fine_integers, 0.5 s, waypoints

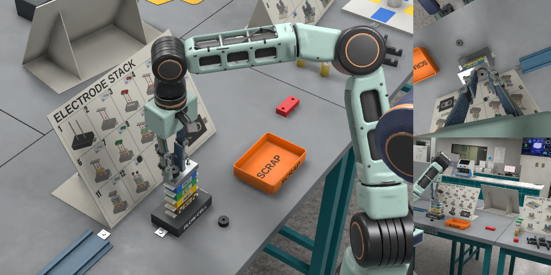R 481 80 174, 0 -1 -100, 14 99 -1, 25. Base. Camera -180 880 1182, 43 -61 -67, -81 -59 1
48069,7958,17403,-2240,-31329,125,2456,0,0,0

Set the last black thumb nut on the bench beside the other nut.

46071,7993,20021,-7097,-30597,101,1642,1,7,0
